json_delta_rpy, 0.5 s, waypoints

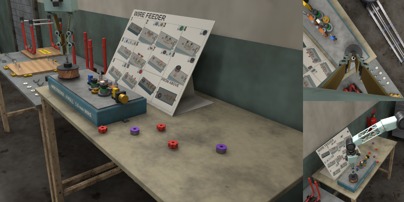R 795 599 1024, 0 0 -100, -70 71 0, 14. Base. Camera 309 -644 1308, 57 73 -38, 79 -61 1

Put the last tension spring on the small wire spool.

{"arm": {"position": {"x": -0.1, "y": -0.1, "z": -8.4}, "rotation": {"roll": 0.1, "pitch": -0.2, "yaw": -0.1}, "grip": 0.00}}
